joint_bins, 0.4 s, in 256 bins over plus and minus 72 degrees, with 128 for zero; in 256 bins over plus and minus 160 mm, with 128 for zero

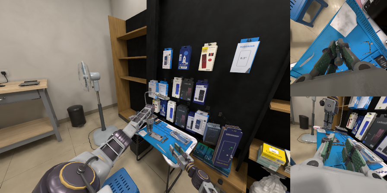R joints 38 -10 -56 49 134 -21 70, 627 330 80, 38 92 -4, 93 -38 0, 34. L joints 49 39 -12 48 34 -97 134, 651 612 70, 1 1 -100, 48 88 1, 9. Torso joints 44. Camera 89 71 690, 64 69 -33, 73 -68 0

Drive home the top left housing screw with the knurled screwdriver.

128 128 128 128 128 128 128 78 129 129 127 130 129 126 120 1 128
